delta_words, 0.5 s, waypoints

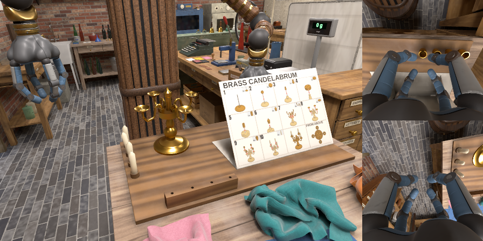R -431 230 689, 0 100 0, 81 0 -58, 40, tips 0 -30 179, 30 0 179, 0 30 179, -30 0 179. L 304 411 977, 0 100 0, 41 0 91, 48, tips 0 33 179, 34 0 179, 0 -35 179, -34 0 179. Base. Camera 515, -2 44 90, 100 4 0

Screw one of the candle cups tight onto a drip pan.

R right 0 open 1i500500500m500500500r500500500 L left 4 down 31 away 12 close 10t500496500i495500500m500503500r504500500 B500500500
